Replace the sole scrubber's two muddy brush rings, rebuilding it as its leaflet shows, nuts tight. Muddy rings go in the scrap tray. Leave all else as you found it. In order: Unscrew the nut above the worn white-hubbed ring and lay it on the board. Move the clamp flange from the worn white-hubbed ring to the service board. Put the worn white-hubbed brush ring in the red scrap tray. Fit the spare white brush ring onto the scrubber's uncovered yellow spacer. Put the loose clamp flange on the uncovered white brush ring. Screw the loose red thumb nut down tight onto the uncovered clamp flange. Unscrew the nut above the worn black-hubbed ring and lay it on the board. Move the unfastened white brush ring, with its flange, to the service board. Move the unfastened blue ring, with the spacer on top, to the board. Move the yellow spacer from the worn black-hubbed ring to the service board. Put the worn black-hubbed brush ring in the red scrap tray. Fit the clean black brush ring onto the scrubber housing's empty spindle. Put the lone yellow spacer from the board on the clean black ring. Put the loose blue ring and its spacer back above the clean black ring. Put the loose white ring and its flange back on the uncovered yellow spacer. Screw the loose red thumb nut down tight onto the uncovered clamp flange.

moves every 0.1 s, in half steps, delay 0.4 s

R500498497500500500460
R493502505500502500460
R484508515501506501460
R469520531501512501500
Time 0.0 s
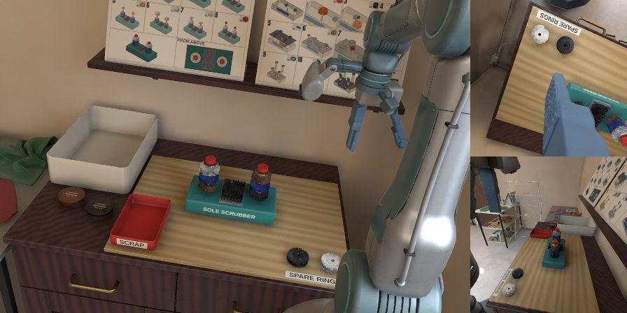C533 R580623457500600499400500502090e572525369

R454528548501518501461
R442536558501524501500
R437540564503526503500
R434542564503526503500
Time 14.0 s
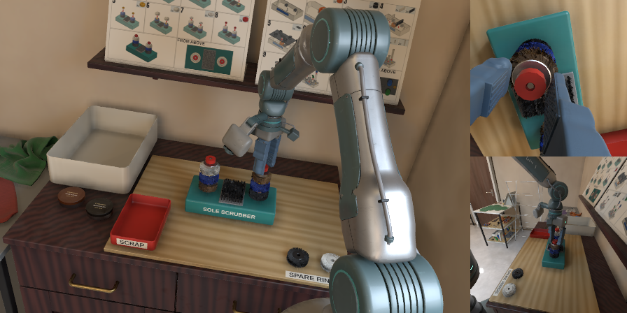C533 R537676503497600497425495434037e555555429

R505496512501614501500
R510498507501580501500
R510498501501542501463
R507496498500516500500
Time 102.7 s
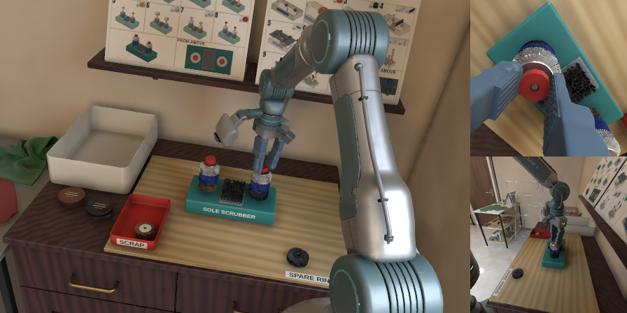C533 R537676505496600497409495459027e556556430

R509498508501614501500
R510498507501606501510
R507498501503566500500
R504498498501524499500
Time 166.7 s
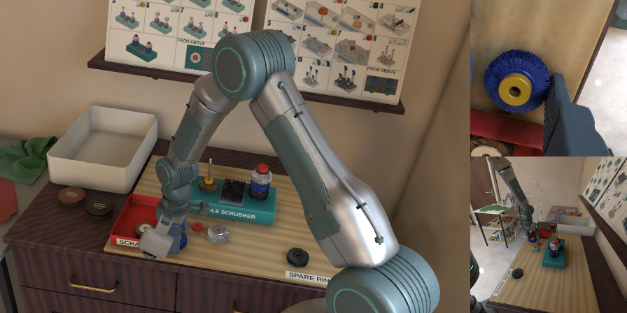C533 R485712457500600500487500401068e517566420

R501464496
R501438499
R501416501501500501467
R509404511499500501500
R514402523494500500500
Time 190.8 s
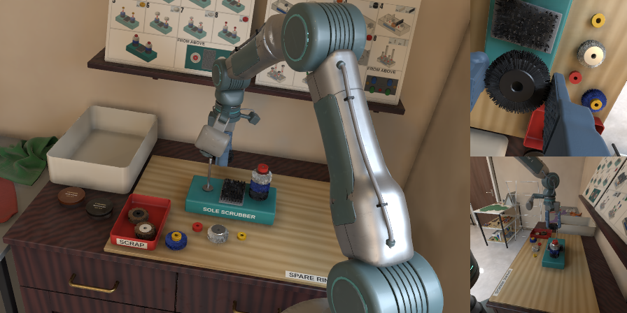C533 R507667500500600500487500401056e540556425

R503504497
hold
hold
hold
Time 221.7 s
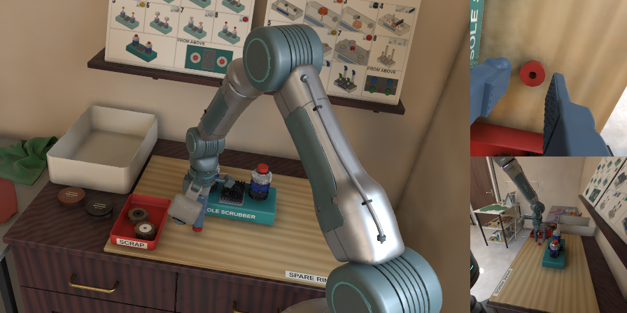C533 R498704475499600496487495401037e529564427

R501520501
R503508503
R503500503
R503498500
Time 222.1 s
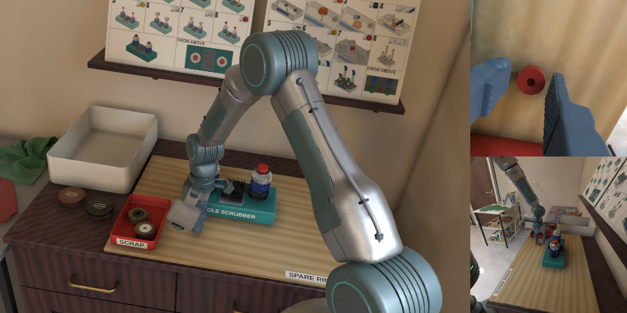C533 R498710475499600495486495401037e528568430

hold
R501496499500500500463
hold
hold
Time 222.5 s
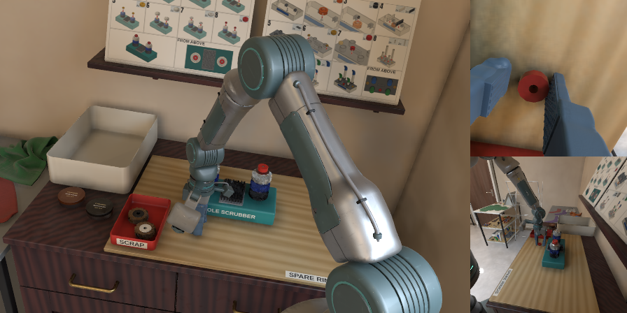C533 R498712475499600495486495401037e528569431

R503498497
hold
hold
hold
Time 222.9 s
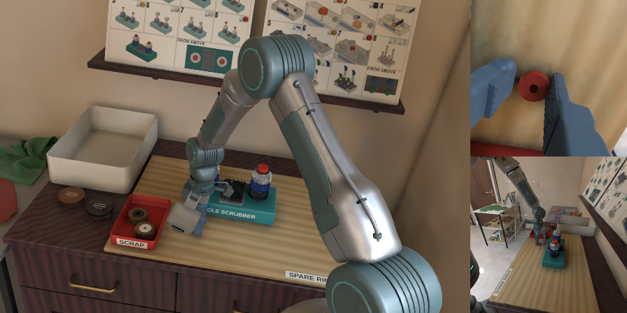C533 R498712476499600495486495401028e528570431

hold
R501482499
R501462499500494500500
R503432503500464500500
R506414508500432500500
R508402521501414499500
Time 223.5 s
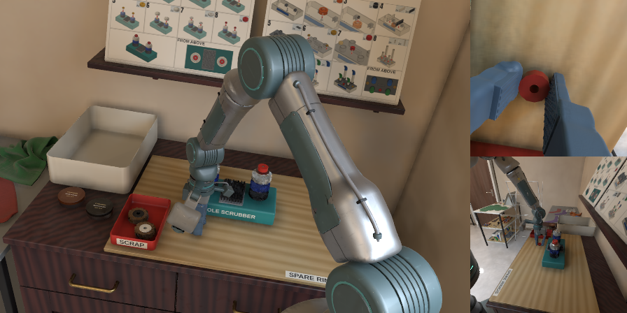C533 R498711475499600495486495401027e528569430

R510400533501410499500
R514404547500408497500
R517410559500408497500
R519422568501408499500
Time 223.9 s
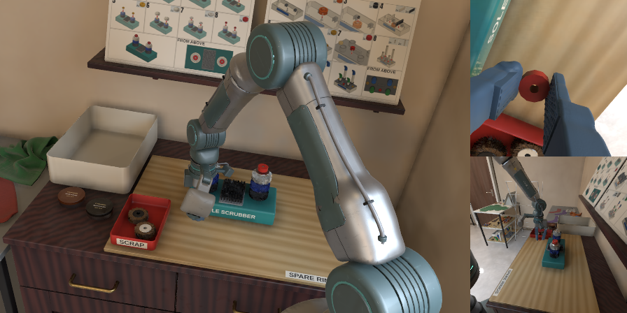C533 R499697477500600495519495402027e530562426

R519430577501408499500
R521442581501410499500
R521454584501414499500
R519474571500430500500
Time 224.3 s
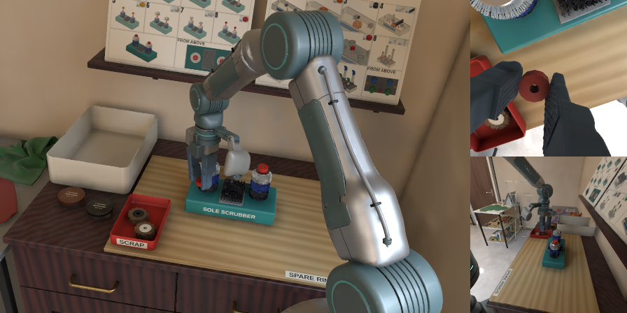C533 R502676490504600497582495442027e536556423

R516494554501448501500
R510514528503470500500
R505524507503486500500
R501518499
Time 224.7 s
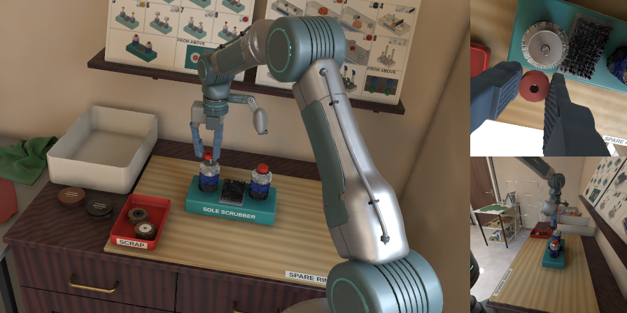C533 R505667506505600499600494495027e538559427

hold
hold
hold
R501498496
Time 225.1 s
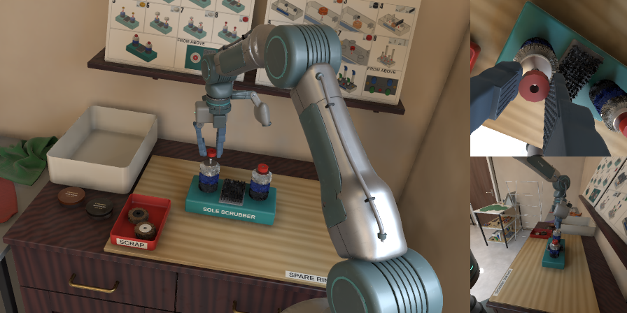C533 R506671511505600500599495515027e538564432

R501502496
R503508497
R503514497
R503516497
R503514497
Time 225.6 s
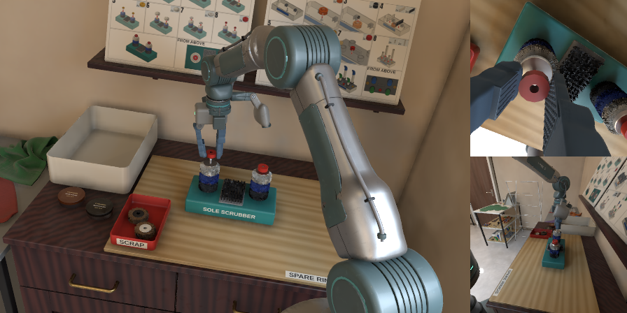C533 R506671511505600500599495514027e538564432

R503506497
R503502497
hold
hold
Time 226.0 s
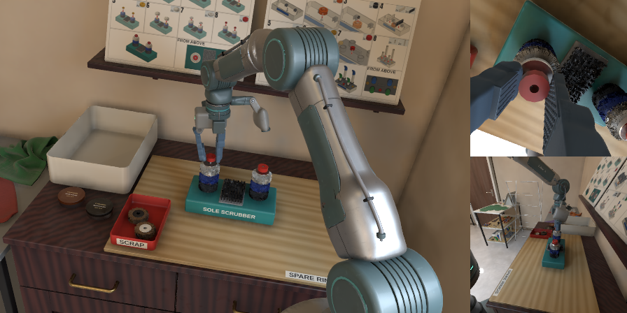C533 R506675511505600500599495514027e538566433

R502502491500546500500
R502502486500592500500
R499502483501612501500
R496502486500612500500
R494502486499612501500
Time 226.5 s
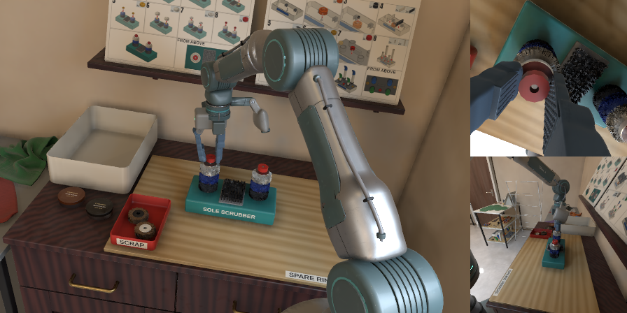C533 R506675511505600500599495511027e537566433

R492502488500612503500
R490502491499612501500
R490502493500612503500
R488502495500612503500
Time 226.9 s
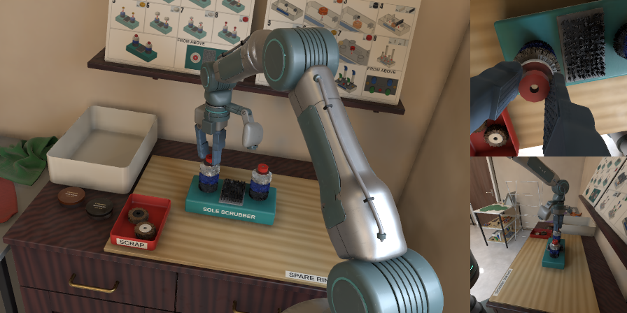C533 R506675508504600497577495436027e537566433

R489502498500612503500
R489502501500612503500
R490502505500612503500
R492502506501612501500
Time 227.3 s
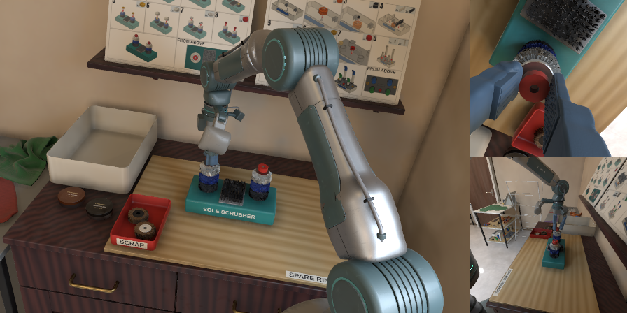C533 R503675507500600495496495400027e537566433

R493502507501612501500
R496502510501612501500
R498502511501612501500
R501502511503612503500
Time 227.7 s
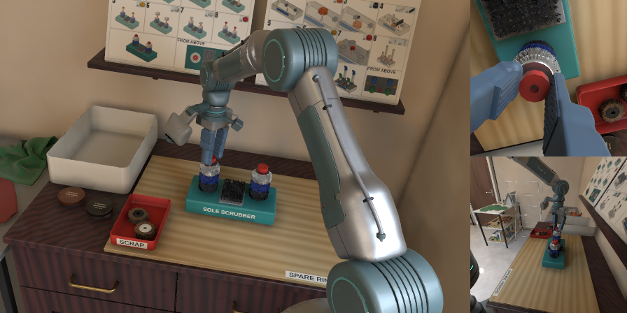C533 R501675508497600496431495427027e537566433

R503502511503612503500
R508502510501612501500
R509502508501606501510
R507502504501568501500
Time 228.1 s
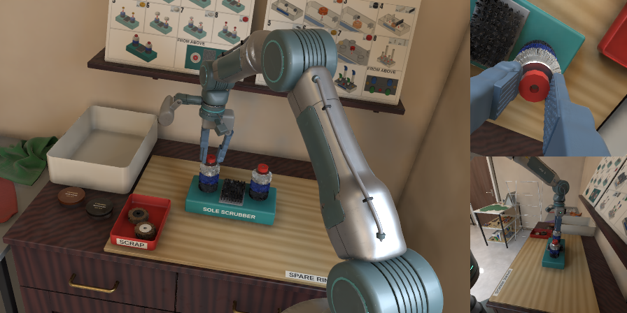C533 R499675510496600499400496501027e537566433

hold
hold
hold
R501496499501490499500
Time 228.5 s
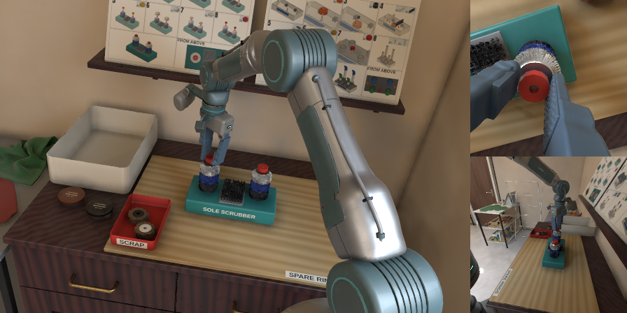C533 R500676513497600503431495572037e537567433

R497496497501476499500
R493496493500442500500
R492496488500410500500
R496496483500394500500
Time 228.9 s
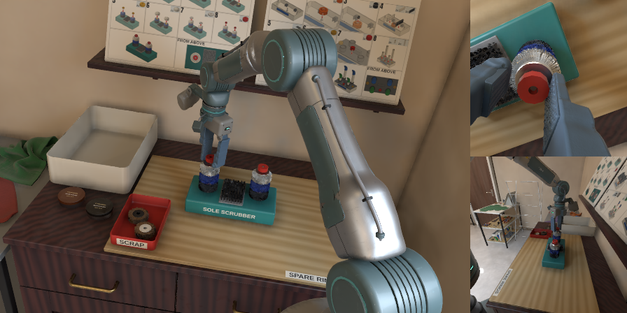C533 R500676513497600503430495571037e537566433

R500496482500392500500
R503496481500392500500
R505496483500392500500
R509496484499392499500
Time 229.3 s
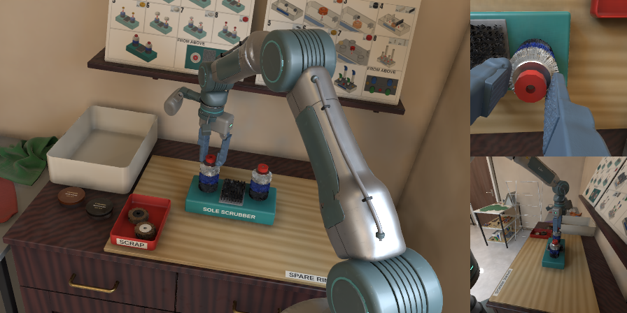C533 R499676512496600502405495531037e537567433

R512498484499392499500
R515498486499392499500
R518496489499394499500
R518496492499394499500
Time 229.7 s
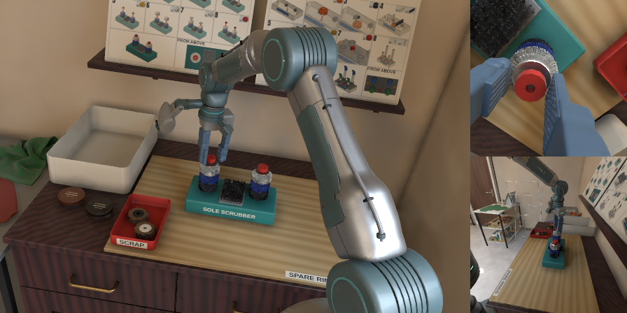C533 R499675508496600499411496454037e537565432

R518496495500392500500
R518498498500392500500
R518496500499392499500
R517496505499392499500
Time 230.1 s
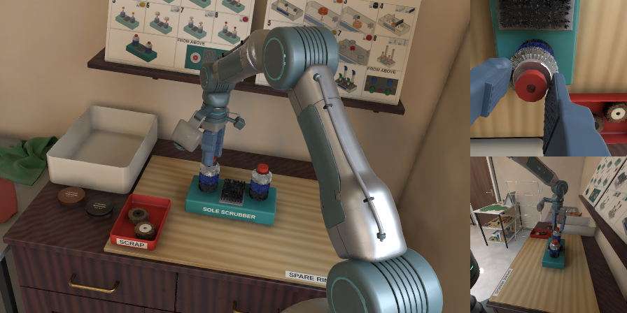C533 R502675506499600496471495405037e537565432

R516496509500392500500
R513498509501394499500
R509498511501398499500
R503496508501426499500
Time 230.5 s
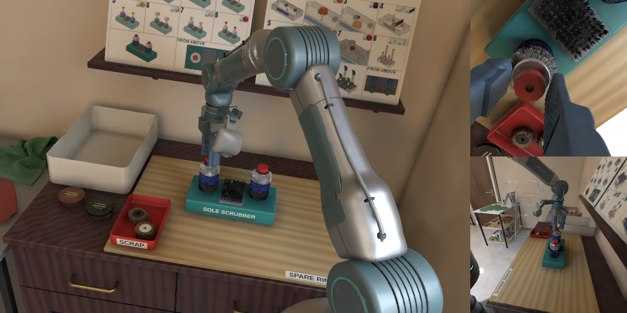C533 R505675507502600495557495418037e538565433

R497496506500460500463
R499496501500484500500
hold
R501498499
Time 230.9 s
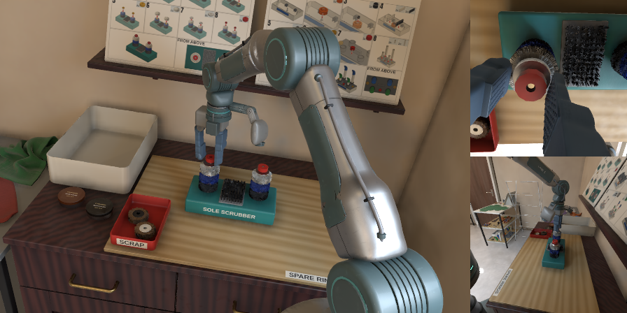C533 R507675509505600498596495473037e538566433

hold
hold
hold
hold
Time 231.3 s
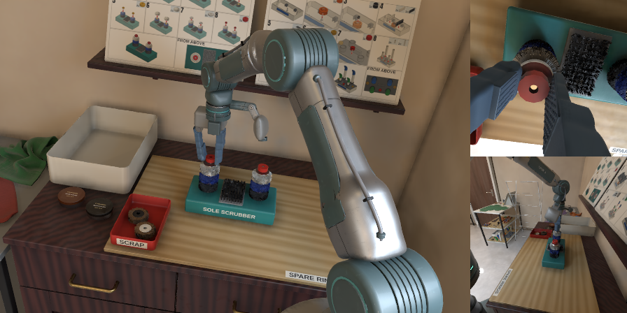C533 R506675510505600498598495480027e538566433

R500498492501546501500
R498498487501594501500
R495498488501614501500
R492498488500612503500
R491498489500612503500
R490498493500612503500
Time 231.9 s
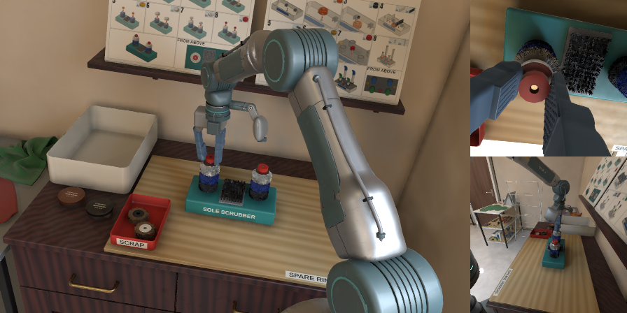C533 R506675509505600498591495459027e537566433

R488498495500614503500
R489498498500614503500
R489498501501612501500
R489498503501612501500
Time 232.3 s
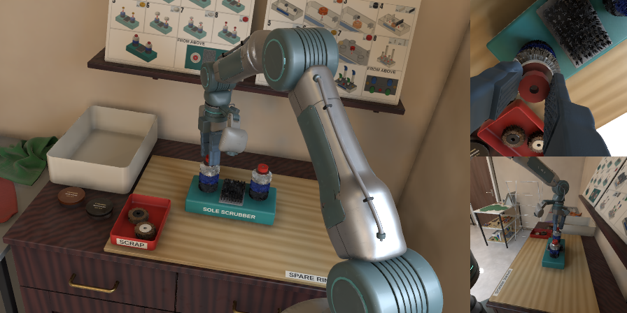C533 R504675507502600495531495405027e537566433

R492496506501614501500
R493496507503614503500
R496496510503612503500
R499496510501612501500
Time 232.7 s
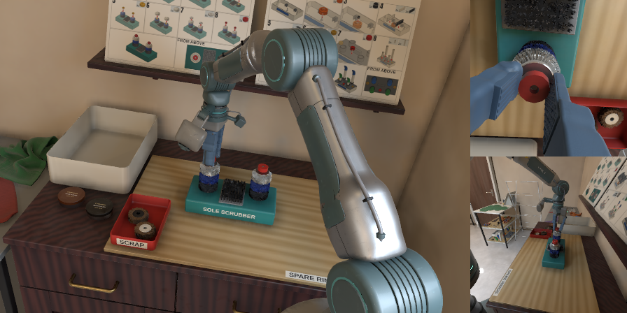C533 R502675507499600495460495409027e537566433

R501496511501614501500
R503496511501614501500
R506496511501612501500
R509496508503604500510
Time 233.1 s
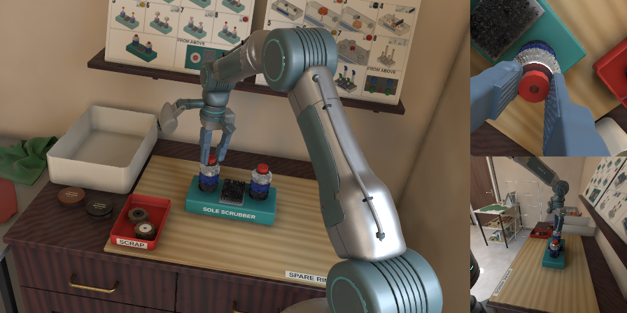C533 R500675509495600498405495469027e537566433

R507496504503568500500
hold
hold
R503496497500496500500
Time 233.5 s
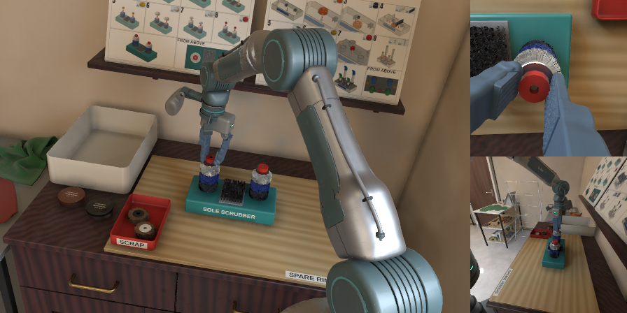C533 R500675512496600502413495549027e537566433

R501496499500488500500
R497496500500476500500
R494498495500442500500
R494498486500410500500
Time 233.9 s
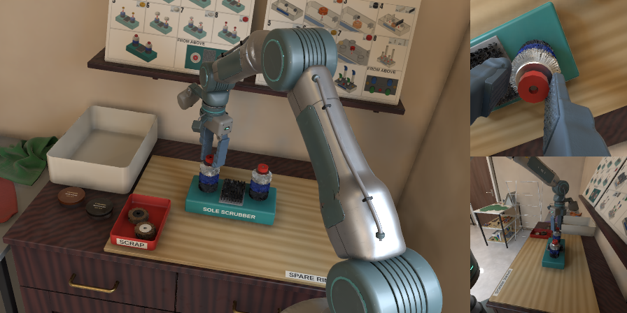C533 R500675513497600504432495573037e537566433

R496498480500394500500
R499496480500392500500
R502496483500392500500
R505496483500394500500
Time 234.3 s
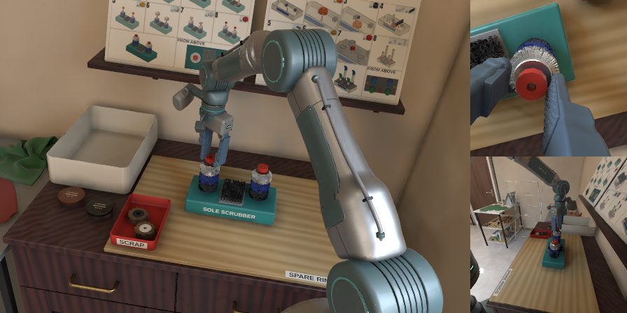C533 R499676513496600503413495549037e537566433

R510498482499394499500
R512498484499392499500
R515498486499392499500
R516498488500392500500
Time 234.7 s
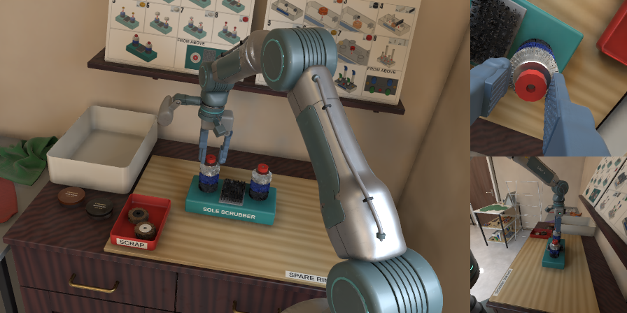C533 R499675509495600499404495472037e537565432

R518498492500394500500
R518496495499394499500
R518496500499392499500
R517498502500392500500
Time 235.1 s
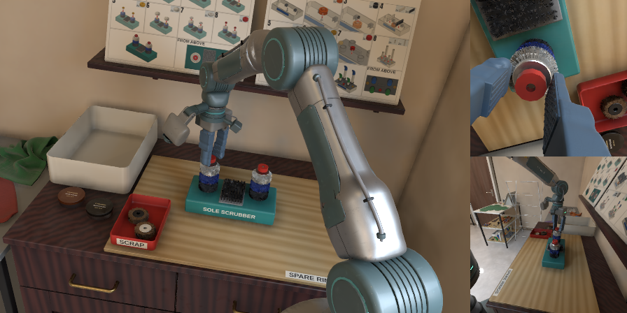C533 R501675507497600496444495417037e537565432

R517498505501392499500
R516496506501394499500
R513496509501394499500
R512498511501398499500
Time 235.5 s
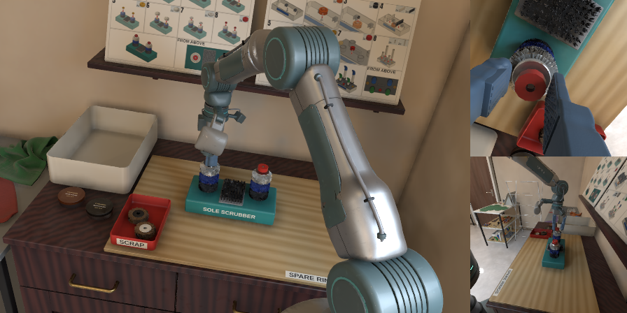C533 R504675506500600495519495402037e538565432

R503498508501426499500
R497496506500460500463
R497496500500484500500
hold
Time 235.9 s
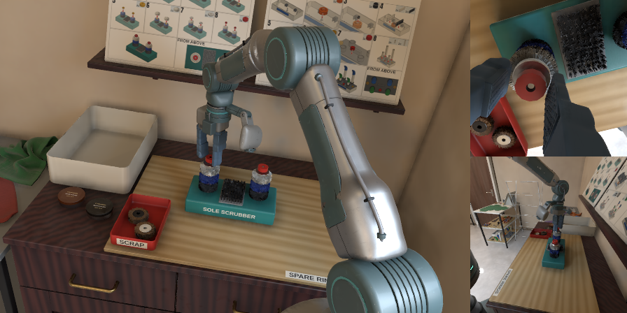C533 R507675508504600497583495445037e538565433

hold
hold
hold
R501496493500546500500
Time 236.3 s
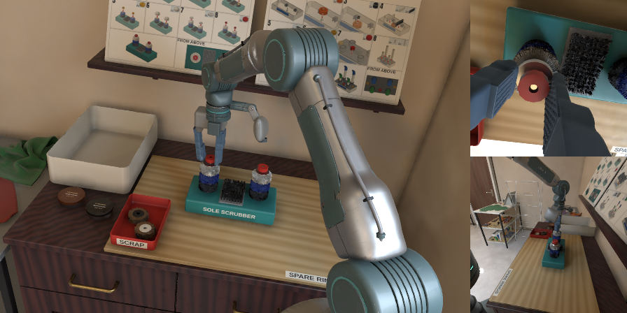C533 R506675510505600498598495479028e538566433

R498496487500592500500
R495496488501612501500
R492496488501614501500
R490496491499614501500
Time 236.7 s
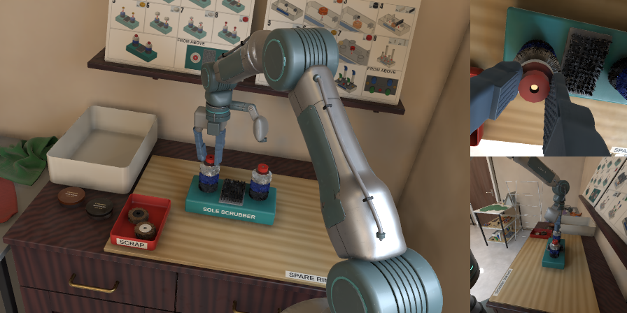C533 R506676510505600498597495476027e538566433

R490496493500612503500
R490496496500612503500
R489496498500612503500
R489496501501612501500
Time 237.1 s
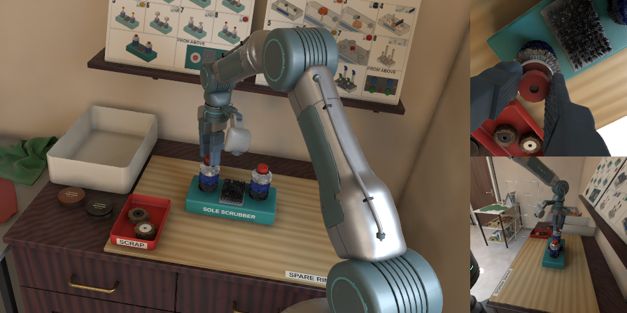C533 R505676507503600496548495413027e537566433

R490496505501614501500
R492496506501614501500
R495496509501612501500
R496496510503612503500
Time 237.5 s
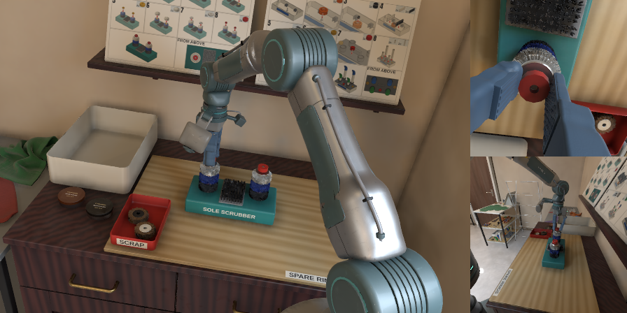C533 R502676507499600495469495405027e537566433

R499496510503612503500
R501496511501612501500
R503496511501614501500
R508496510501614501500
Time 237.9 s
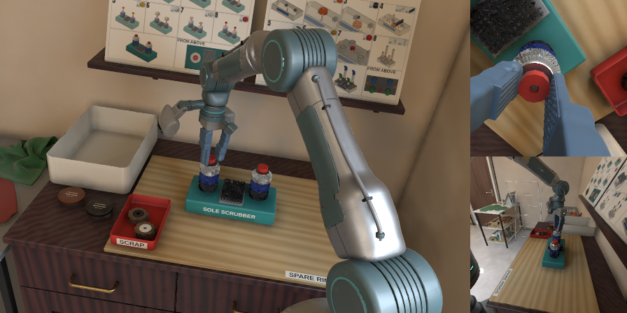C533 R500676509496600497409495459027e537566433

R509496508501604501510
R507496504503566500500
hold
hold
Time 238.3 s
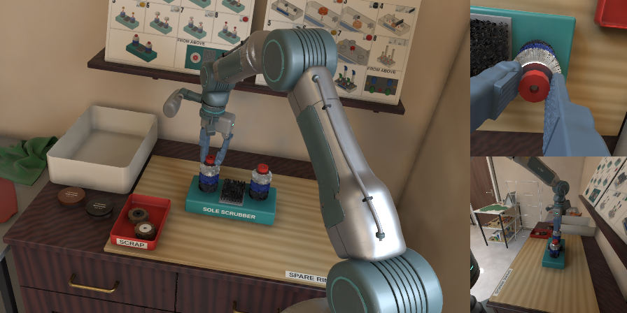C533 R500676512496600502409495541027e537566433

R503496497500498500500
R500496497500490500500
R496496499500474500500
R493498493500436500500
